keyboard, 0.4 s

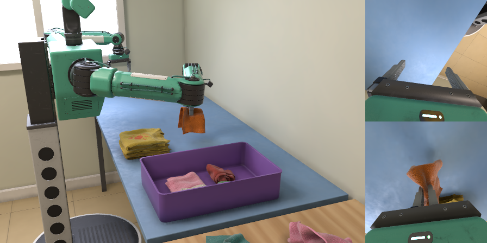R 29 596 1772, -2 100 6, 23 6 -97, 12. L -382 507 2241, 0 100 0, -84 0 -55, 110. Base. Camera 740, -1 34 94, 100 2 0

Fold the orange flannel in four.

R> a5 f16 w9 i4 q2 j1 x5
